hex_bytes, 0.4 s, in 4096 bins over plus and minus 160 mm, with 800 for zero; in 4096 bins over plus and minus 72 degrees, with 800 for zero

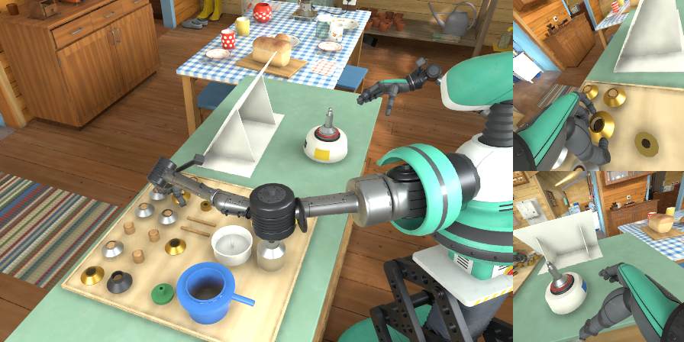R 412 719 1254, -57 65 -50, -68 -4 73, 96, tips 15 -12 123, 21 106 124, 4 106 125, -13 107 122, -28 104 102. L -232 829 903, 19 98 8, 42 -1 -91, 31, tips 16 -14 111, 16 -77 108, 6 -44 65, -10 -41 58, -21 -40 53. Base. Camera 858, 0 63 78, 100 0 0

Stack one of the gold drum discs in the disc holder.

80080080080080080000080080080080080080080080080080080080080080080083B7FD6EE800800800D378008008008008008008007F37E97F47F87ED7FE7FD7EE800800800
